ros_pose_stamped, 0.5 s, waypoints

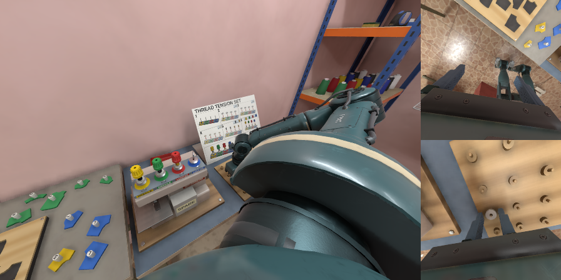R 241 -450 814, 0 0 -100, -34 -94 0, 33. L 323 329 1112, 0 0 -100, 0 -100 0, 110. Base. Head -51 37. Camera 84 -68 1341, 50 -62 -60, -78 -63 0
right_pose: {position: {x: 0.2412, y: -0.4499, z: 0.8143}, orientation: {x: -0.985, y: 0.174, z: 0.002, w: 0.001}}
right_gripper: {position: 0.0329}
left_pose: {position: {x: 0.3232, y: 0.3295, z: 1.1117}, orientation: {x: -1.000, y: 0.000, z: 0.000, w: 0.000}}
left_gripper: {position: 0.1100}
base: {forward: 0.0000, left: 0.0000, turn_left: 0.000}
head: {pan: -0.890, tilt: 0.647}

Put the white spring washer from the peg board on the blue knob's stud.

right_pose: {position: {x: 0.2407, y: -0.4496, z: 0.8173}, orientation: {x: -0.985, y: 0.171, z: 0.003, w: 0.004}}
right_gripper: {position: 0.0179}
left_pose: {position: {x: 0.3231, y: 0.3295, z: 1.1118}, orientation: {x: -1.000, y: 0.000, z: 0.000, w: 0.000}}
base: {forward: 0.0000, left: 0.0001, turn_left: 0.000}
head: {pan: -0.888, tilt: 0.647}
